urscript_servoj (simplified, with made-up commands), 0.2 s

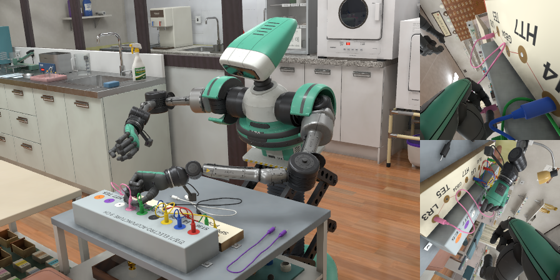R joints 93 76 -73 118 61 -27 -46, 645 -231 176, 89 -17 -42, 18 98 -1, 12, tips 17 28 106, 18 66 107, 7 43 74, -10 40 66, -22 39 59. L joints 79 22 -67 82 33 -24 -41, 740 -54 93, 92 -5 -38, 1 100 -9, 0, tips 17 -36 106, 19 -56 108, 7 -45 63, -10 -43 56, -22 -42 51. Torso joints 113. Base. Camera 1573 1043 676, -71 -64 -28, -66 75 -5
right: servoj([1.6173, 1.3207, -1.2706, 2.0611, 1.0604, -0.4741, -0.8016])
right: rq_move(224)
right: set_thumb([0.017, 0.028, 0.106])
right: set_index([0.018, 0.066, 0.107])
right: set_middle([0.007, 0.043, 0.074])
right: set_ring([-0.010, 0.040, 0.066])
right: set_little([-0.022, 0.039, 0.059])
left: servoj([1.3873, 0.3884, -1.1736, 1.4339, 0.5689, -0.4132, -0.7202])
left: rq_move(255)
left: set_thumb([0.017, -0.036, 0.106])
left: set_index([0.019, -0.056, 0.108])
left: set_middle([0.007, -0.045, 0.063])
left: set_ring([-0.010, -0.043, 0.056])
left: set_little([-0.022, -0.042, 0.051])
set_torso([0.113])
set_base([0.000, 0.000, 0.0000])

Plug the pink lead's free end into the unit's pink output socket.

right: servoj([1.6196, 1.3159, -1.2706, 2.0554, 1.0650, -0.4762, -0.8062])
right: rq_move(223)
right: set_index([0.019, 0.067, 0.107])
right: set_middle([0.007, 0.044, 0.074])
right: set_little([-0.021, 0.039, 0.059])
left: servoj([1.3737, 0.3855, -1.1828, 1.4121, 0.5654, -0.3965, -0.7240])
left: set_thumb([0.022, -0.058, 0.091])
left: set_index([0.024, -0.036, 0.093])
left: set_little([-0.022, -0.042, 0.052])
set_base([0.000, 0.000, -0.0001])
